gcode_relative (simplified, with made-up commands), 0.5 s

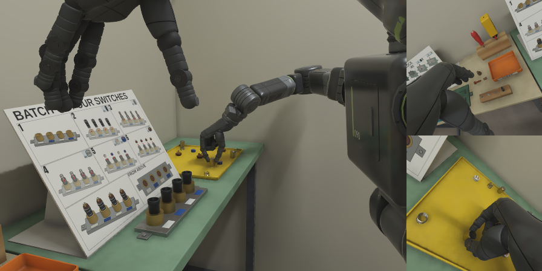R 438 -351 32, 0 0 -100, 98 -22 0, 4, tips 15 33 124, 16 61 125, 6 44 70, -10 40 62, -21 39 56. L 439 369 311, 0 0 -100, -100 0 0, 96, tips 15 12 123, 21 -106 124, 4 -106 125, -13 -107 122, -28 -104 102. Base. Camera 325 672 343, 13 -97 -22, -99 -13 -2

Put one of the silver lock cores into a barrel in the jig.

T1 G91 G1 X2.0 Y19.2 Z53.2 A0.0 B0.0 C0.0 S0.0
T1 M100 (middle) 0.1 0.2 -2.7
T1 M100 (ring) 0.1 1.0 -3.1
T1 M100 (little) -0.4 0.3 -2.2
